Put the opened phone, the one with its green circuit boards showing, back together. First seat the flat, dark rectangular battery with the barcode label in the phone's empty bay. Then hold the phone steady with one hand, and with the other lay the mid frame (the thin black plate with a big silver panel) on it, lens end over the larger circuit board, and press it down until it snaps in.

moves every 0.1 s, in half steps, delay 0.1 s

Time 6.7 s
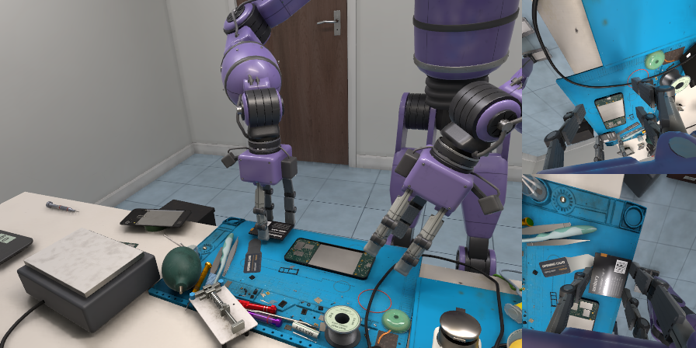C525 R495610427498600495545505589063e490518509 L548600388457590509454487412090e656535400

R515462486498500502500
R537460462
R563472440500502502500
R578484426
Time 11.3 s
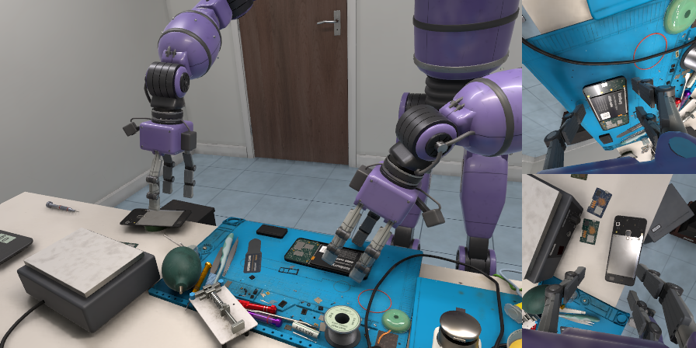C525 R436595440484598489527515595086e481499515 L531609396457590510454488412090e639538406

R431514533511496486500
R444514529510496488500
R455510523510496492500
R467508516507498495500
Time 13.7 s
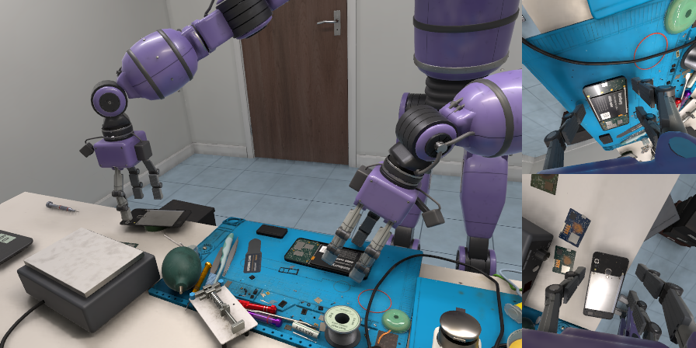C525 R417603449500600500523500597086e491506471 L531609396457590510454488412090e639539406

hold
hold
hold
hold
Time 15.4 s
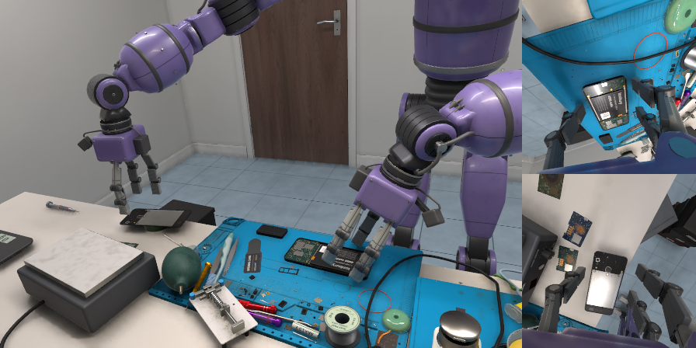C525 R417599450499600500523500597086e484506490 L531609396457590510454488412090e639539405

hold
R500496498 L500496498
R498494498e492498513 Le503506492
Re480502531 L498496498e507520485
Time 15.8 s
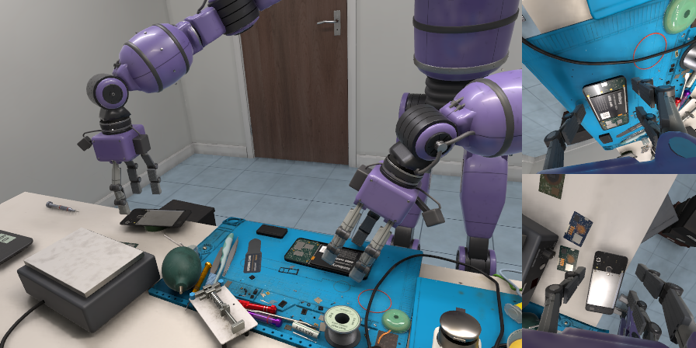C525 R417598449500600499523501597086e484506490 L531609396457590510454487412090e640539405

Re474508542 Le508534479
Re472506544 Le508538475
R498494500e475504536 L498494498e506538475
R500498498e481506529 L500500500e506538477
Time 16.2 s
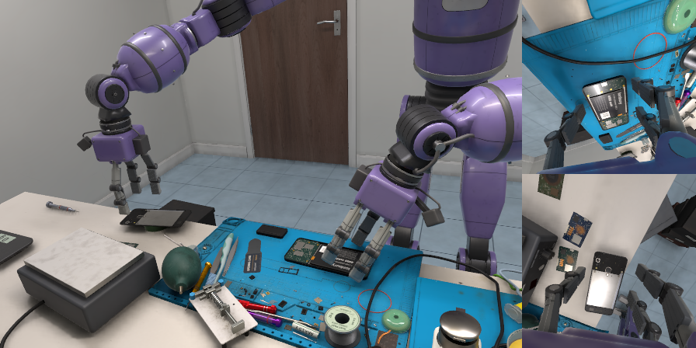C525 R417599449499600500523500597086e480507497 L531609396457590510454488412090e641545402

R500500500e484506520 Le503532482
R500502500e490506510 L500502500e502522488
Le501510494
L500502500
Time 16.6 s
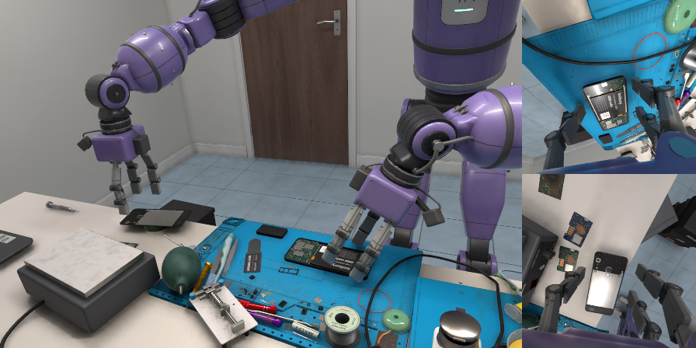C525 R417599449499600500523501597086e476508502 L531609396457590509454487412090e642552398

hold
hold
hold
R502522500502500498500
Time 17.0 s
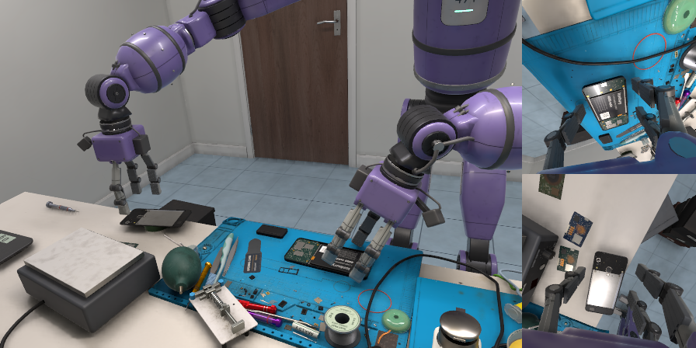C525 R417599449499600499523501597086e476508503 L531609396457590509454487412090e642552397

R504542499
R505546497
R502534500
R500520502
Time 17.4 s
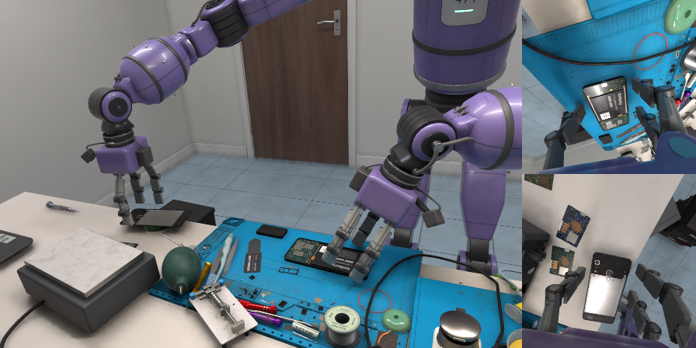C525 R417606449501600500523499597086e477513499 L531609396457590510454488412090e642552397

R500510500
L500500500
hold
R500500502500500500481
hold
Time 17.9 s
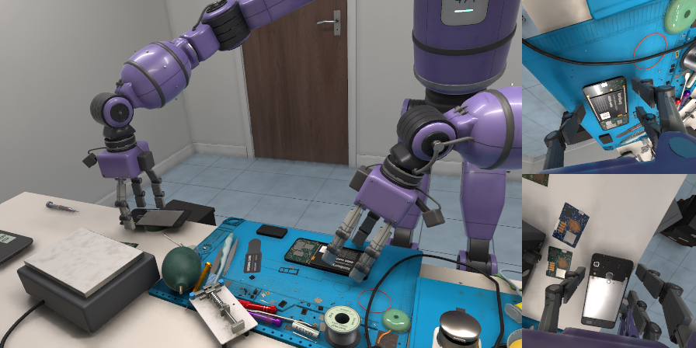C525 R417608449500600500523500597086e478515498 L531609396457590510454488412090e642552397

R500500500
hold
hold
hold
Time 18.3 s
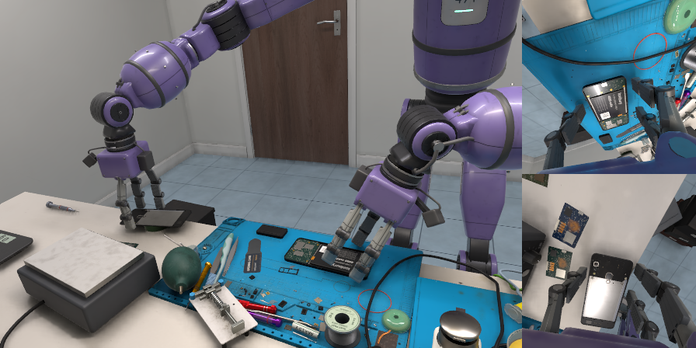C525 R417608449500600500523500597074e478514498 L531609396457590510454488412090e642552397

R500498500
R500490500
R500478500500500500495
R500472500
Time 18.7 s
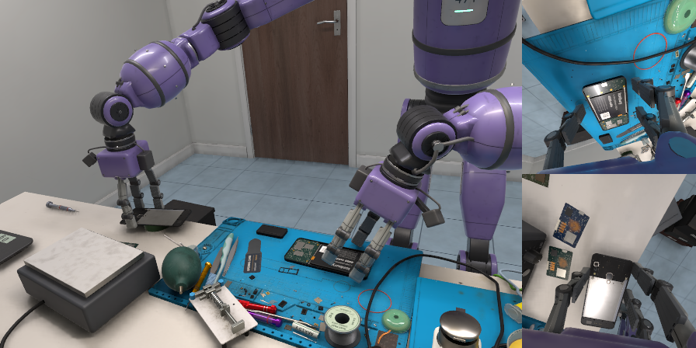C525 R417607449500600500523500597070e478514498 L531609396457590510454488412090e642552397

R500472500
R500482502
hold
hold
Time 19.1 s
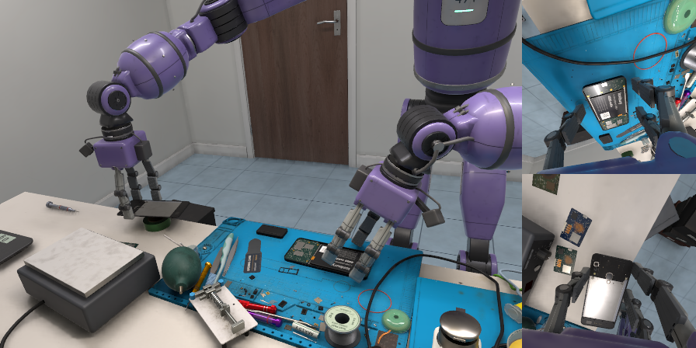C525 R417602449500600500523500597070e477511501 L531609396457590510454488412090e642552397

hold
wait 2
R518490489496502510500 L500500502
R540478481491504519500
R559468474486506524500 L500500502
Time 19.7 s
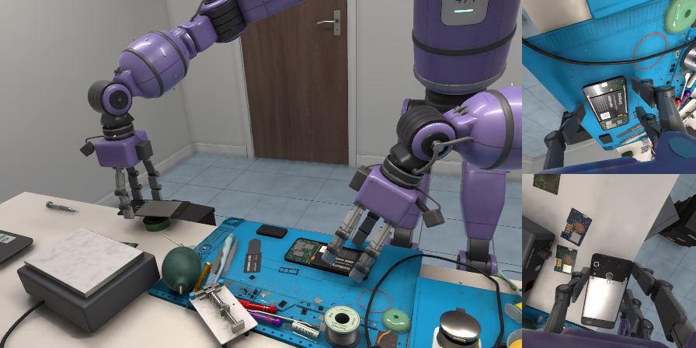C525 R419601448497600499524501597070e477509504 L531609396457590510454488412090e642552397

R573464468483508526500 L500500502
R586466460484508524500
R595472458485508518500
R601482457488510510500
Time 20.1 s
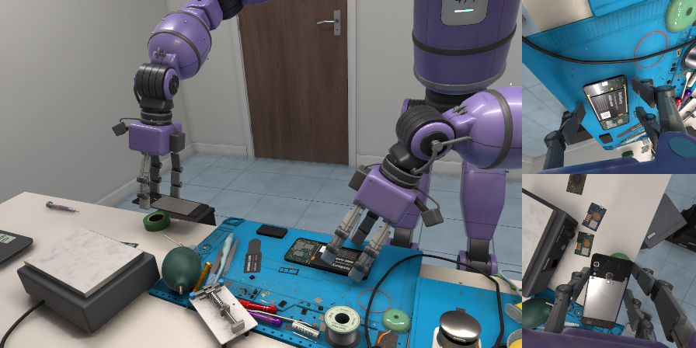C525 R434594441477597489527517595070e476497518 L531609396457590510454488412090e642552398

R601490455490510500500e499502494
R601498455493510493500
R601502455498510487500
R603508457505510481500
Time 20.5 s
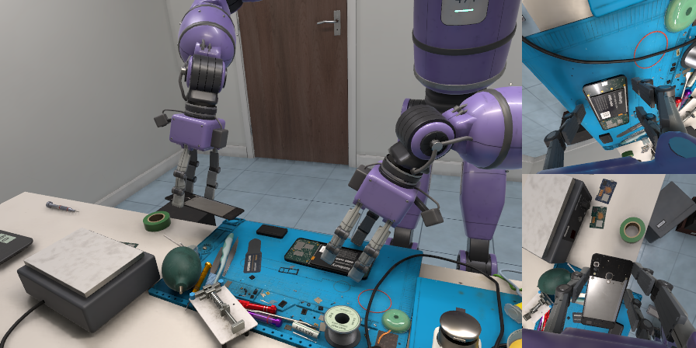C525 R456591432473595484534525591070e476497518 L531609396457590510454488412090e642552398

R603510457510510475500
R599514458515508472500
R592518461519508471500
R584524464516506478500
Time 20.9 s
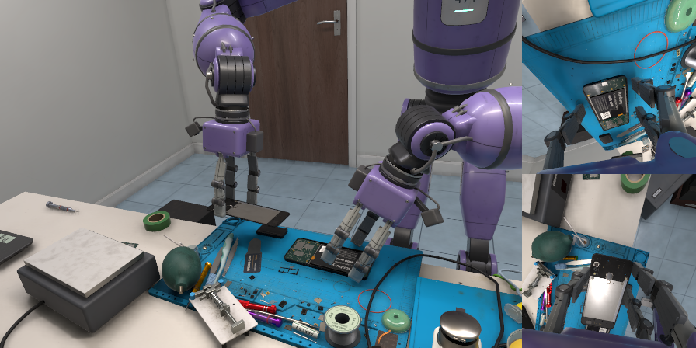C525 R478593423489599492544512589070e477508508 L531609396457590510454488412090e642552398

R575532464509504485500
R566538469
R556538471
R552536473
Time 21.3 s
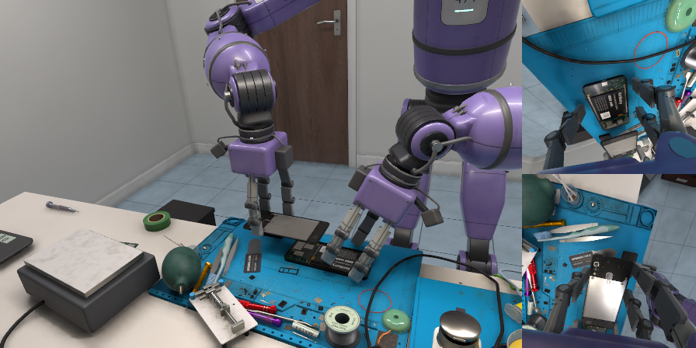C525 R495600415501600500547499588070e480520496 L531609396457590510454488412090e642552398

R550530472
R547522474500500500500
R543514477
R538508480
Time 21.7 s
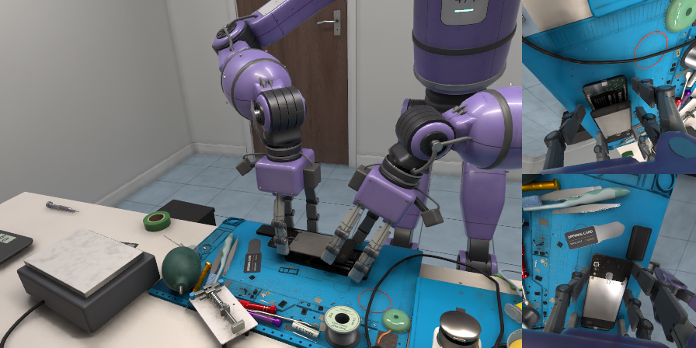C525 R506607409501600500547499588070e484527489 L531609396457590510454488412090e642552398

R531506483
R520504489
hold
hold
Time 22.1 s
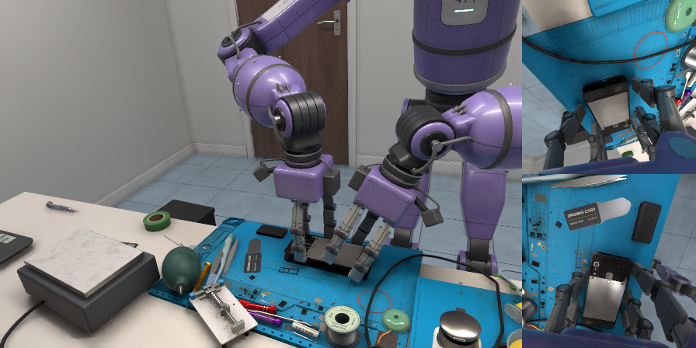C525 R513608406500600500547500588070e487531484 L531609396457590510454488412090e642552398

L500500500500500500482
hold
hold
hold
